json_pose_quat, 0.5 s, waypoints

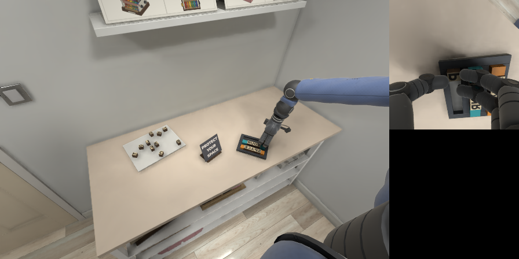R 654 -639 30, 7 9 -99, -63 78 2, 15, tips 0 -21 159, 15 19 160, -15 15 159. Camera 133 -37 809, 67 -23 -70, -32 -95 0
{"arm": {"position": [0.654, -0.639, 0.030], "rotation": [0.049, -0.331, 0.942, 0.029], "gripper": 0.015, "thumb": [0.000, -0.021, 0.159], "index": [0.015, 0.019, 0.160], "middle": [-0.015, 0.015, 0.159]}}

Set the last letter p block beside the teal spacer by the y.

{"arm": {"rotation": [0.050, -0.331, 0.942, 0.029], "gripper": 0.017, "thumb": [0.000, -0.022, 0.159], "index": [0.015, 0.020, 0.161], "middle": [-0.015, 0.017, 0.159]}}
